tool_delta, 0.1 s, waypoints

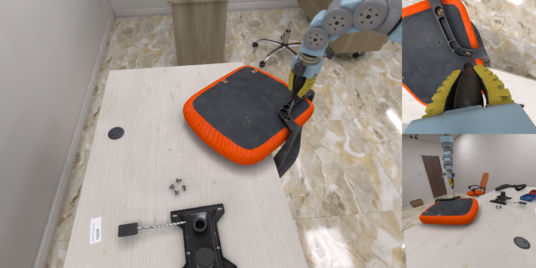R 337 612 685, 0 100 -1, 60 -1 -80, 17. Base. Camera 854, -1 78 63, 100 2 0

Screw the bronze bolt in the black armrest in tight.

R500501502501500530487 B500500500
